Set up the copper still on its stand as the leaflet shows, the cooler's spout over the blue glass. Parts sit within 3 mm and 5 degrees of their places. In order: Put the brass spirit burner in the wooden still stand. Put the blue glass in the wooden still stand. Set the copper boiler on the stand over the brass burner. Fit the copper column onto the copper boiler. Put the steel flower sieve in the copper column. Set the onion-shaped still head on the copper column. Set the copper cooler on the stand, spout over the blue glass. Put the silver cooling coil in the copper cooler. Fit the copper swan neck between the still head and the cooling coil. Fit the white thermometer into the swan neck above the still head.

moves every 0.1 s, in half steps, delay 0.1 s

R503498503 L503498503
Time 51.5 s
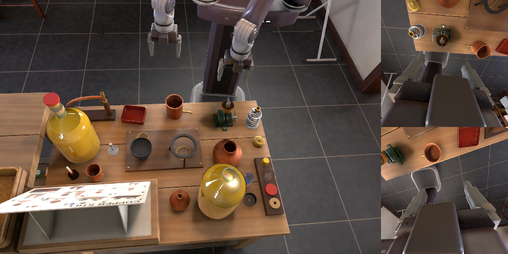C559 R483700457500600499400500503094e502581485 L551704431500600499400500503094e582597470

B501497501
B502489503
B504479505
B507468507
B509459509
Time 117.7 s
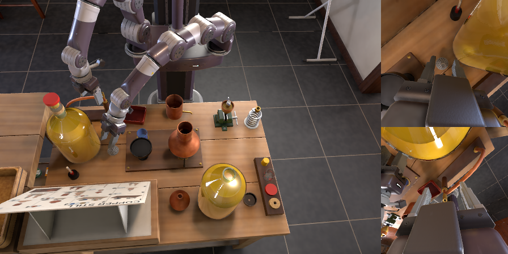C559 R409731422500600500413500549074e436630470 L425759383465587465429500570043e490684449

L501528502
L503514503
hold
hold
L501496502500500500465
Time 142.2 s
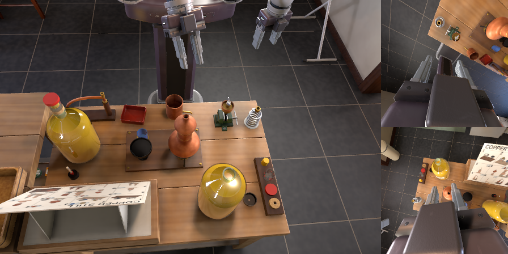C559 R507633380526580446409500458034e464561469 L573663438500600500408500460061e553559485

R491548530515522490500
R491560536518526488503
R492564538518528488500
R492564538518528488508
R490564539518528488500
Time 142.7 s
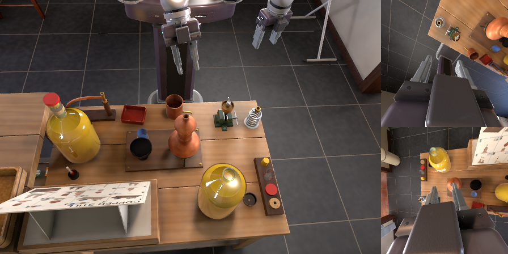C559 R505647387523585452403514478037e465563468 L573663438500600500408500460061e553559486

R489564540517530489508
R490564539517530489500
R492564538518530490508
R490564539518530490500
R492566540516530492508
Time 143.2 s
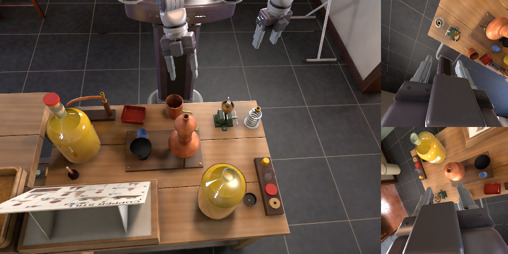C559 R503668398520590462404526513061e468567464 L573663438500600500408500460061e553559486

R492564540516530492500
R490564539516532495508
R490566539516532495500
R492564540515532493508
R492566540515532496500
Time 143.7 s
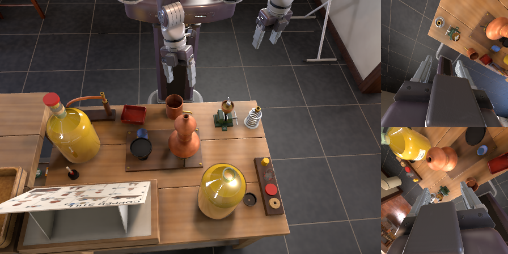C559 R501687409516594471415528545085e473575457 L573663438500600500408500460061e553559486

R490566539515532496508
R489564540515532496500
R489566540514532499500e519542482 Le500498500
R492566540514534499500e522546482
R493566542513534500500e525546474
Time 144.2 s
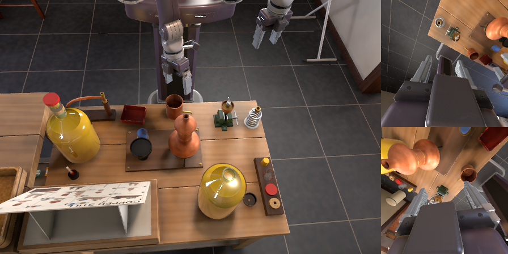C559 R498704418512597480433522570093e477584452 L573663438500600500408500460061e553559486

R492566540513532500500e530546473
R490566539511532501500e528552474
R490568539511534501500e527556476
R490568539511534501500
R490568539513534503500
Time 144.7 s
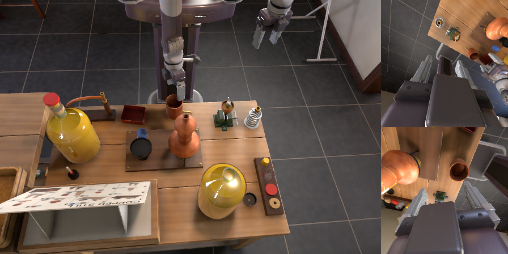C559 R496724429506599490459512591093e485598445 L573663438500600500408500460061e553559485

R491568536511534504500
R491564528508530504500
R492556522508526504500
R494546515505520503500
R496536508503514503500
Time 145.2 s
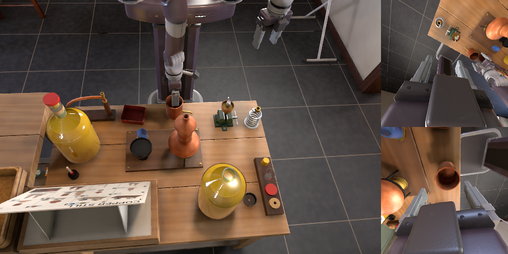C559 R494744437500600500490500600093e491618441 L573663438500600500408500460061e553559485

R498522504
R500510503
R498504501499500498500
hold
L497498503
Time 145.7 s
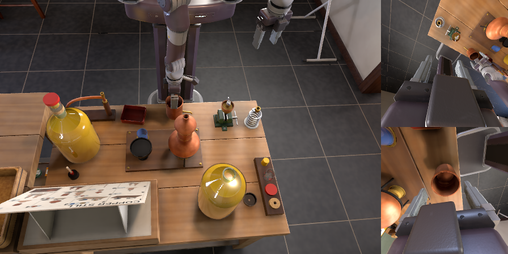C559 R494749438500600500495500600093e492622441 L573663438500600500408500460061e553559485

hold
hold
R499518506
R502540509
R501548507
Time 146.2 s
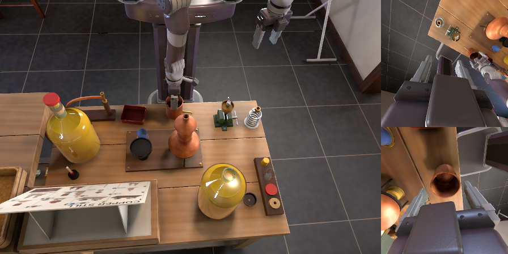C559 R494752438500600500495500600093e492623440 L573663438500600500408500460061e553559485

R500546503
R498538501
R498526501
R498512501
hold
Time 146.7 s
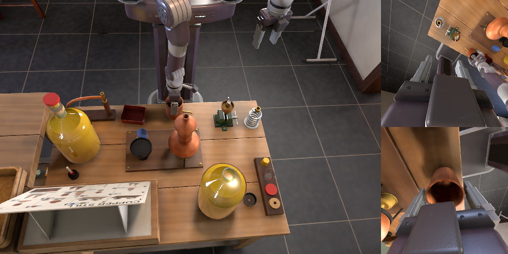C559 R494762439500600500495500600093e493635440 L573663438500600500408500460061e553559485

hold
R500498503500498500482
hold
R498498501
hold
hold
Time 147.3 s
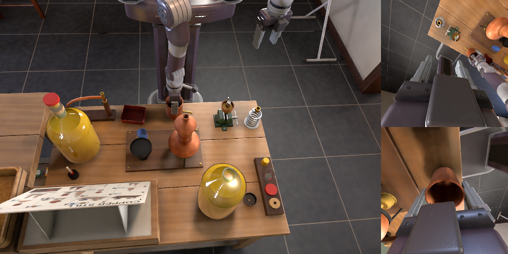C559 R494762439500600500494500600083e493635440 L573663438500600500408500460061e553559485

hold
R498478501500496500500
R498458501500488500500
R496450498500478500500
R493446495500468500500
R491442486500464500500
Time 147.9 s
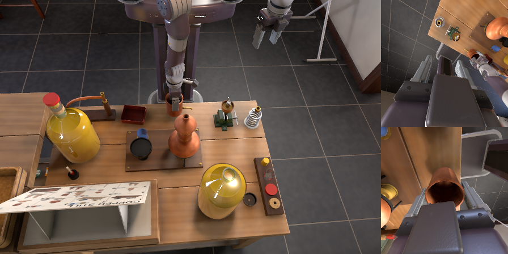C559 R494752438500600500478500597083e492625440 L573663438500600500408500460061e553559486

R487442477500466500500
R479444468500466500500
R475446456500464500500e469452471 Le498500501
R470454447500464500500e460460470
R465464441500466500500e453474477
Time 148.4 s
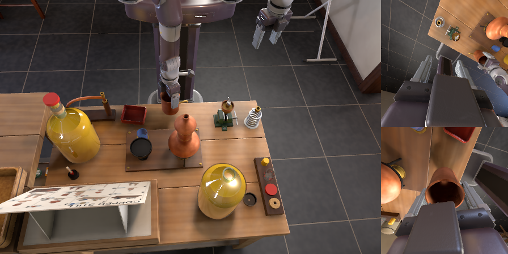C559 R489739429500600500449500586083e486613436 L573663438500600500408500460061e553559485

R463472435500466500500e452484479
R463476432500464500500e454490478
R464480434499464498500e457496478
R465484435499466498500e461500483 Le500498500
R465486438500466500500
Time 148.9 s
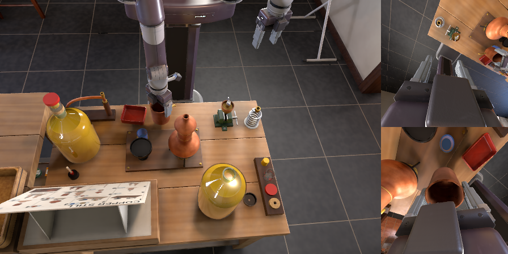C559 R478732409500600501421500561083e471608429 L573663438500600500408500460061e553559486

R466484440497464500500
R468484441497464500500
R469486443500466500500
R469486443499466498500
R467488444497466500500
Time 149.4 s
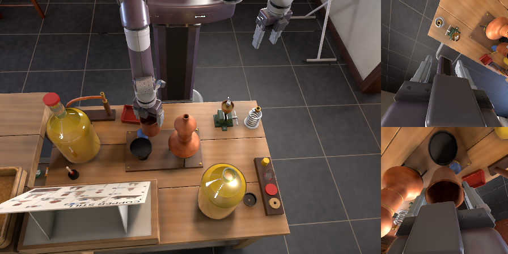C559 R470729394500600501406500534083e465610426 L573663438500600500408500460061e553559486

R469492446497464500500
R471498449500466500500
R475506453500468500500
R480512462497472500500
R487518477497480500500
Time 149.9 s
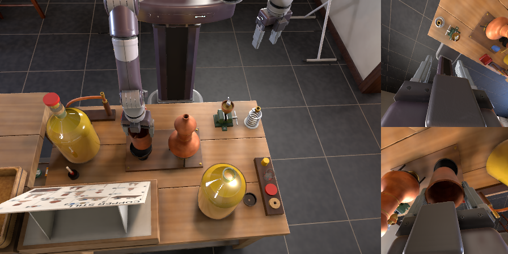C559 R462729379500600501400500501083e458616422 L573663438500600500408500460061e553559486

R494522492498486501500
R500516500
R501508502
R500502503499500498500
R500500503
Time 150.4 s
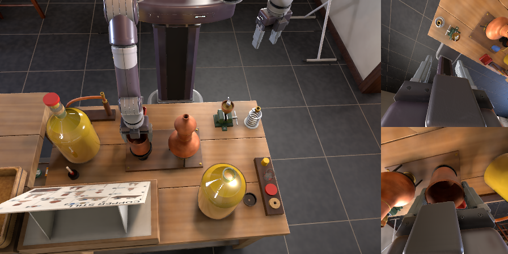C559 R461734377500600500400500493083e457622420 L573663438500600500408500460061e553559486

hold
hold
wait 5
R500498503
R499502506501498502500
R499506508500496503500
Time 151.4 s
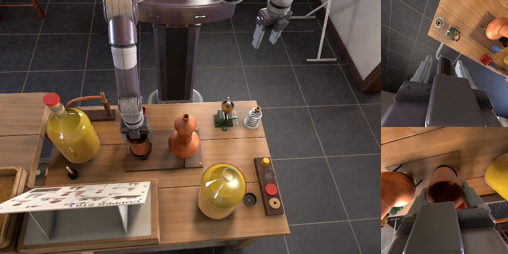C559 R461735377500600500400500493083e457622420 L573663438500600500408500460061e553559486

R501506507
R499506506
R498508504
R498508501
R498508501
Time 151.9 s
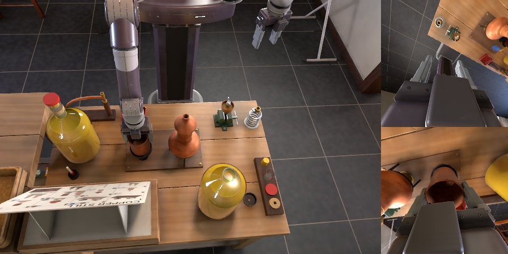C559 R461738378499600499400499491083e458625420 L573663438500600500408500460061e553559486

R500508503
R501506502
R500496503
R498496501
hold
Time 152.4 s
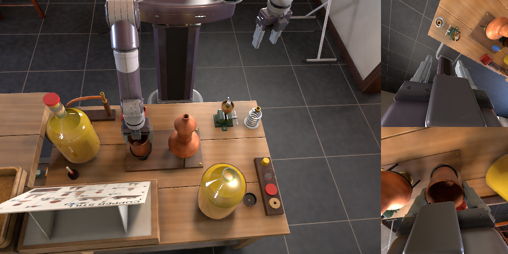C559 R461739378499600499400499491083e458626420 L573663438500600500408500460061e553559486

hold
hold
hold
R500498500500500500511
hold
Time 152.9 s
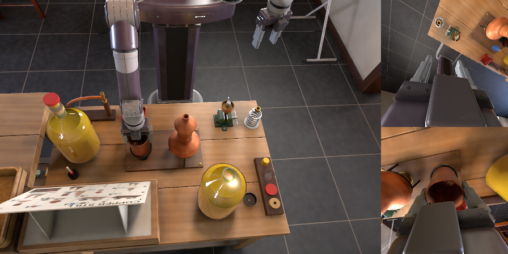C559 R461739378499600500400499491094e457626420 L573663438500600500408500460061e553559486

R500498503
hold
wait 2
R500472503 L506524498496498498500
R498446504 L515554493492496496497
R493428513 L522576490489496496500
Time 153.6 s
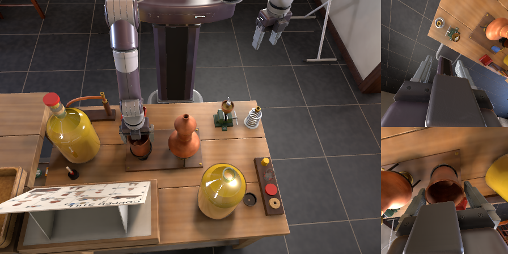C559 R461737378499600500400499491094e457624420 L573665438500600499408500460061e553560484

R487418526501502502500 L526592487487494493500
R477422547501506502500 L527598486485494491500
R465432565502508499500 L526596484485494491496
R461440573502510499500 L524596485485494491500
R459446577503512500500 L526598487484494493500
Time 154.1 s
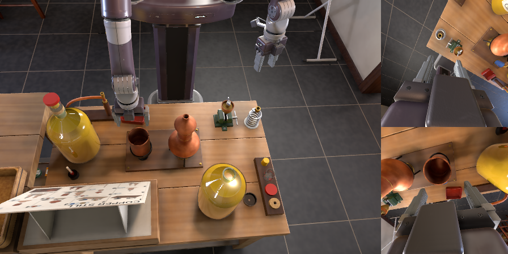C559 R456717387499600499400499495094e454602427 L580690433506599489411500455054e563571468

R458450578503512500500 L527598486484494493500
R456452579503514500500 L529598484485496491500
R456452579501516502500 L528596487485496491500
R458452578500516500500 L524596488485496491500
R461456573502516499500 L520590489487496493500
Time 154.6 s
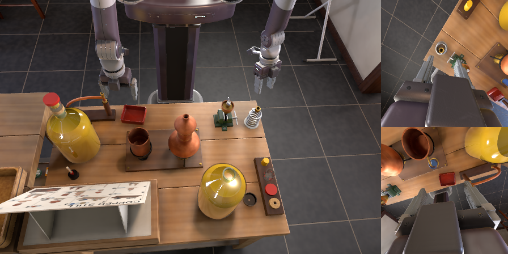C559 R443702410499600499400499509094e445581444 L588721428514596475413500450054e575600452

R466462563503516500500 L516580492488498492500
R472470551503514500500 L509564495491498492500
R479476538503510500500 L504546499493498495500
R486486524503506500500 L500528500496500498500
R491492515 L500514500
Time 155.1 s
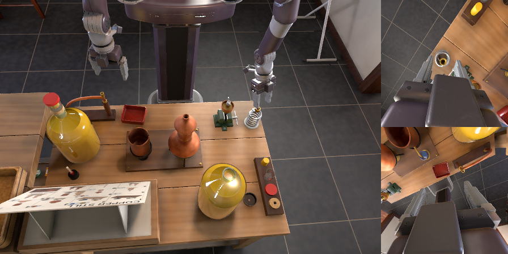C559 R436693424500600499402500520094e442573454 L591739426519593468414500449054e579617448

R496496508500502500500 L500506503
R498498504
hold
hold
L499516498
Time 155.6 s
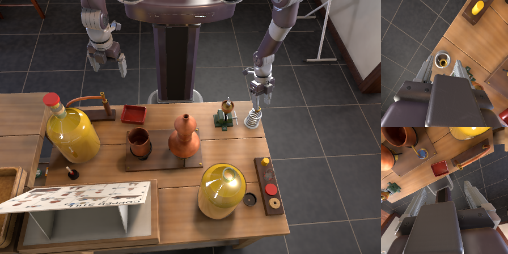C559 R435693425500600500402500522094e441573454 L591740426519593468414500449054e579618447

L500534497
L500540500
L500538500
L500530503
L500520503
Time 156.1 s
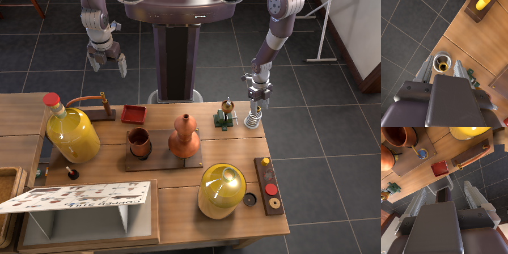C559 R435693425500600500402500522094e441573454 L591751426519593468414500449054e579628446

hold
L498500501
L498500501500500500460
hold
hold
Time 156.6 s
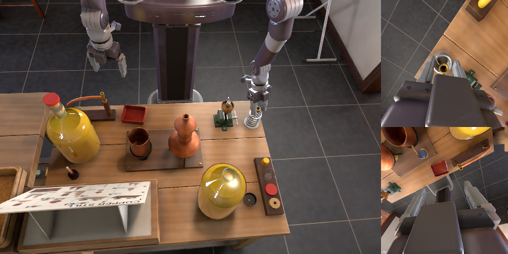C559 R435693425500600500402500522094e441573454 L591752425519593468414500449022e579629446

hold
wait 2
L500468503
L500436503
L498412501
L498398501
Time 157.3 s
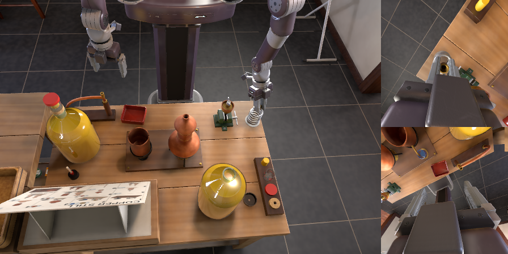C559 R435693425500600500402500522094e441573454 L591746426519593468414500449022e579623447

L498392501
L500392500
L497392500500502500500
L489394499500504500500
L475396497500508500500
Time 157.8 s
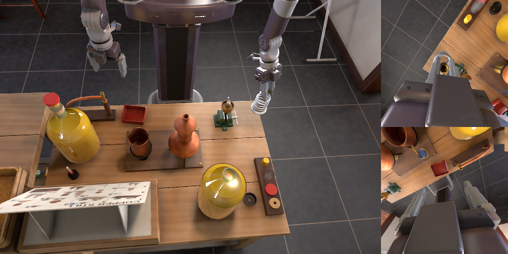C559 R435693425500600500402500522094e441573454 L591717426519593468414500449022e574595455

L458402496500512500500
L434420492501520502500
L413440488501528502500
L401462485500532500500
L395480485500536500500
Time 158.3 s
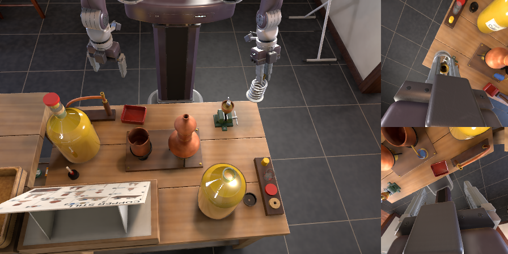C559 R435693425500600500402500522094e441573454 L574693423513593465406501466022e557574466

L391492486498538501500
L389496487500538503500
L389498487500538503500
L387498488500538500500
L387498488500538500500
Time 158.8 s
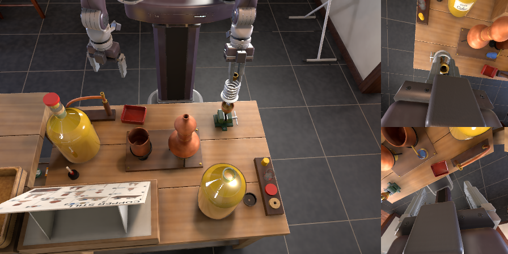C559 R435693425500600500402500522094e441573454 L548692419502593463400500496022e546573465

L386496487500536503500
L386496487500534503500
L387498488498534501500
L387498488498532501500
L386496487498530501500
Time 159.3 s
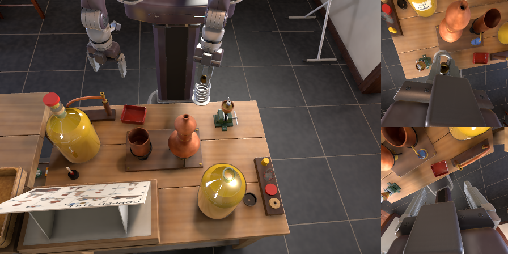C559 R435693425500600500402500522094e441573454 L518692415490593464404501529022e532575463

L388498483500526500500
L390498473500522500500
L394496465498520501500
L399496455498516501500
L409496442498510501500
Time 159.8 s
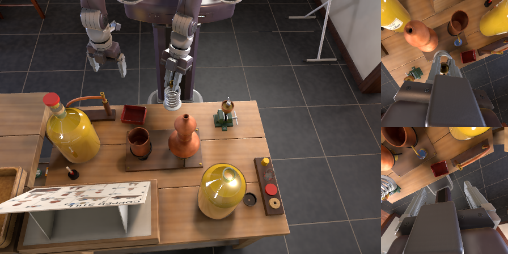C559 R435693425500600500402500522094e441573454 L488692407482593468414500550022e518581459

L419496432498508501500
L430498423
L439502418
L447510422
L456520433
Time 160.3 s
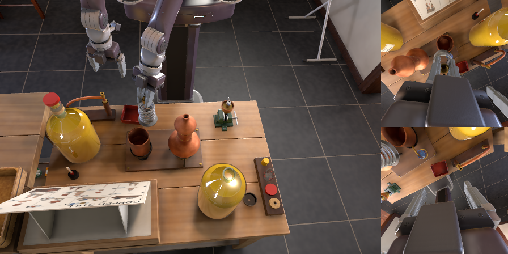C559 R435693425500600500402500522094e441573454 L467692387480593470417500555022e508594449

L470530457
L486534480
L498524494
Re497502497 L500512500e503526500
L501504502
